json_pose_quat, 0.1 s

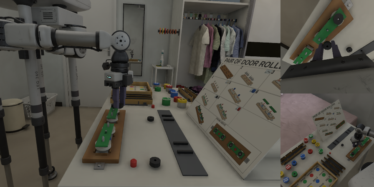R 586 -239 81, 0 0 -100, 30 95 0, 27. Base. Camera 792 -794 274, -22 94 -25, 97 23 4
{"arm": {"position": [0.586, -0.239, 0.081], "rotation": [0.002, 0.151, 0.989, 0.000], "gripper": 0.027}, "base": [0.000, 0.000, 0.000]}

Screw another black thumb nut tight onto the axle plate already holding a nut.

{"arm": {"position": [0.571, -0.259, 0.078], "rotation": [0.000, 0.005, 1.000, 0.001], "gripper": 0.000}}
